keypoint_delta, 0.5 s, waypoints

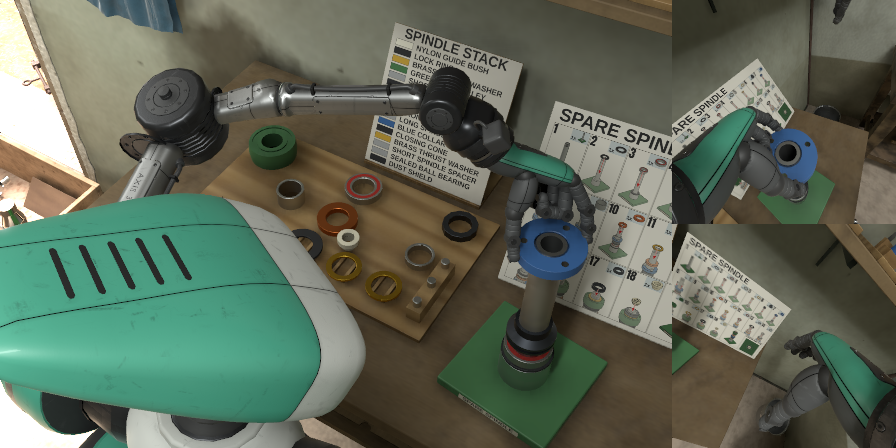R 430 645 445, 1 100 2, 59 -2 81, 96, tips 15 -12 123, 21 106 124, 4 106 125, -13 107 122, -28 104 102. L 224 748 632, 13 88 -47, -97 1 -24, 54, tips 14 1 125, 15 -92 125, 6 -45 63, -10 -43 56, -22 -42 51. Base. Camera 1050, -4 74 67, 100 5 0

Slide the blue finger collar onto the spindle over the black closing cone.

R499500500 L496546513522484478492484472t503470499i502527499m500500500r500500500l500500500 B500500500
